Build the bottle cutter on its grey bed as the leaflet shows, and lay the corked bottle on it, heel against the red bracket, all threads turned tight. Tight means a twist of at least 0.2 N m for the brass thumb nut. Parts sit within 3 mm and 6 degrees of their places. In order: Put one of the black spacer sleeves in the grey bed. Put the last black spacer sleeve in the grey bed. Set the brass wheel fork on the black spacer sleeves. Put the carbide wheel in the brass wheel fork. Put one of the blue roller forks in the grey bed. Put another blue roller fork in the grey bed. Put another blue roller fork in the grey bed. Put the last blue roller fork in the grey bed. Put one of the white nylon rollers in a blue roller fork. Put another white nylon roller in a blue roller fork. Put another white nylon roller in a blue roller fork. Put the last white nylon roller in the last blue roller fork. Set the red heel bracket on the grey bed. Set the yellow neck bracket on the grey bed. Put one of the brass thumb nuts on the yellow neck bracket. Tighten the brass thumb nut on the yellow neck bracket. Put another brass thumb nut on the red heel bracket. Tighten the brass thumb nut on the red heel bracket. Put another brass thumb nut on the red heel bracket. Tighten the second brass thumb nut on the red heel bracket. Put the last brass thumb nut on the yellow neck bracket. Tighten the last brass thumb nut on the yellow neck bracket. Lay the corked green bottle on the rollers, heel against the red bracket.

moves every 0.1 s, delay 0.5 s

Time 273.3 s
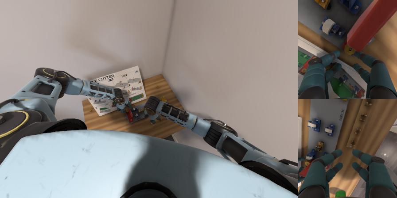C563 R505668300500600500568500426022t519481631i519519631m481519631r481481631e571605262 L451692325500600500448500415029t519521631i519477631m481477631r481523631e409576305

L509499518
L500499518i500501500
L491499513
L484499508i500499500
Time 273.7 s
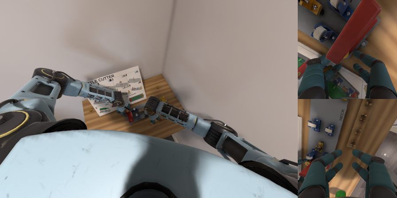C564 R505668299500600500568500427022t519481631i519519631m481519631r481481631e571605261 L452692321500600500448500415034t519522631i519472632m481477631r481523631e409576304

L481499499t499492499
L482500489t499491498
L492500482t499494499
L503499480t500499500
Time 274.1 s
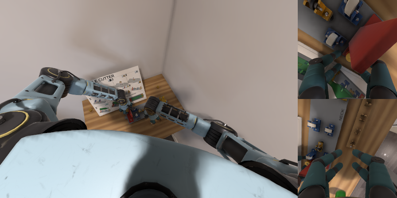C563 R505668300500600500568500426022t519481631i519519631m481519631r481481631e571605262 L456692325500600500448500415033t519527632i519478631m481477631r481523631e412577306

L512499484t500502500
L517499490
L519499501t500502500i500505499
L518499512i500507499
